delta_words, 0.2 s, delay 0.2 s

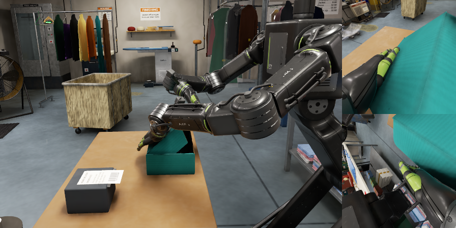R 167 253 996, 95 -5 -31, -14 81 -56, 28, tips 56 104 74, 26 141 100, 4 153 102, -18 145 97, -40 123 85. L -25 402 932, 37 87 33, 72 -4 -69, 30, tips 56 -103 74, 27 -144 97, 5 -153 102, -18 -145 97, -40 -123 85. Base. Camera 458, -1 28 96, 100 2 0

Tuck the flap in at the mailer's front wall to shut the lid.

R left 24 down 7 near 3 tipleft 5t500500500i500502496m500500500r500500501l500500499 L right 17 down 1 near 2 cw 1 close 1t495498501i500500501m499500501r500500501l500500500 B500500500
